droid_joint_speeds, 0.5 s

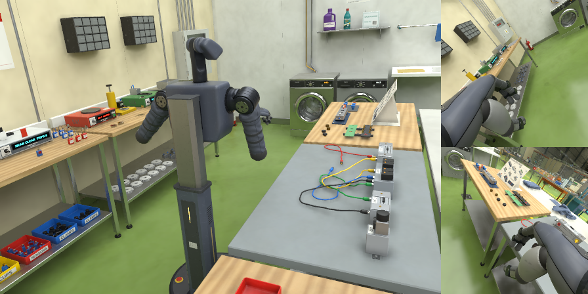R joints 21 0 -31 123 -33 -110 61, 510 -129 202, 31 6 -95, 68 -71 18, 32, tips 15 23 124, 24 70 125, 6 70 125, -10 40 66, -21 39 60. L joints 4 44 8 133 13 -88 45, 490 409 243, 32 14 -94, -81 -47 -35, 33, tips 15 -23 124, 23 -71 125, 6 -70 126, -10 -40 66, -21 -39 59. Torso joints 791. Base. Camera -1387 -882 778, 82 46 -33, 46 -88 -8

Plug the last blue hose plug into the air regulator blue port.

[0.00, 0.00, 0.01, 0.00, 0.01, 0.00, 0.00, 0.67, 0.000, 0.000, 0.000, 0.000, 0.000, 0.000, 0.000, 0.000, 0.000, 0.000, 0.000, 0.000, 0.000, 0.000, 0.000, 0.01, 0.00, -0.02, -0.01, -0.01, 0.00, 0.00, 0.66, 0.000, 0.000, 0.000, 0.000, 0.000, 0.000, 0.000, 0.000, 0.000, 0.000, 0.000, 0.000, 0.000, 0.000, 0.000, 0.000, 0.000, 0.000, -0.338]
